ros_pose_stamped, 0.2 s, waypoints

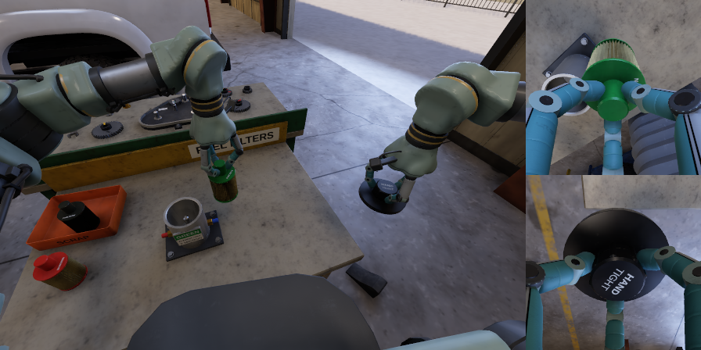R 379 -358 225, 1 0 -100, 95 -33 1, 40, tips 0 -26 145, 27 16 146, -22 15 145. L 489 35 259, 0 0 -100, 2 -100 0, 20, tips 0 17 146, 15 -9 146, -17 -11 146. Base. Camera 106 -14 611, 69 -10 -72, -15 -99 0
right_pose: {position: {x: 0.3787, y: -0.3578, z: 0.2251}, orientation: {x: 0.814, y: 0.581, z: 0.002, w: 0.002}}
right_gripper: {position: 0.0402}
right_thumb: {thumb_x: 0.0000, thumb_y: -0.0261, thumb_z: 0.1449}
right_index: {index_x: 0.0272, index_y: 0.0161, index_z: 0.1457}
right_middle: {middle_x: -0.0219, middle_y: 0.0149, middle_z: 0.1450}
left_pose: {position: {x: 0.4894, y: 0.0352, z: 0.2595}, orientation: {x: 1.000, y: 0.011, z: 0.002, w: 0.002}}
left_gripper: {position: 0.0202}
left_thumb: {thumb_x: 0.0000, thumb_y: 0.0169, thumb_z: 0.1456}
left_index: {index_x: 0.0148, index_y: -0.0088, index_z: 0.1458}
left_middle: {middle_x: -0.0172, middle_y: -0.0107, middle_z: 0.1458}
base: {forward: 0.0000, left: 0.0000, turn_left: 0.000}

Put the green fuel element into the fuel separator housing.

right_pose: {position: {x: 0.3787, y: -0.3577, z: 0.2257}, orientation: {x: 0.814, y: 0.581, z: 0.002, w: 0.002}}
right_gripper: {position: 0.0255}
right_thumb: {thumb_x: 0.0020, thumb_y: -0.0042, thumb_z: 0.1345}
right_index: {index_x: -0.0166, index_y: -0.0062, index_z: 0.1127}
right_middle: {middle_x: 0.0139, middle_y: 0.0055, middle_z: 0.1240}
left_pose: {position: {x: 0.4733, y: 0.1016, z: 0.2713}, orientation: {x: 1.000, y: 0.011, z: -0.001, w: 0.001}}
left_gripper: {position: 0.0275}
left_thumb: {thumb_x: 0.0000, thumb_y: -0.0148, thumb_z: 0.1246}
left_index: {index_x: -0.0222, index_y: 0.0132, index_z: 0.1118}
left_middle: {middle_x: 0.0215, middle_y: 0.0125, middle_z: 0.1119}
base: {forward: 0.0000, left: -0.0001, turn_left: 0.000}
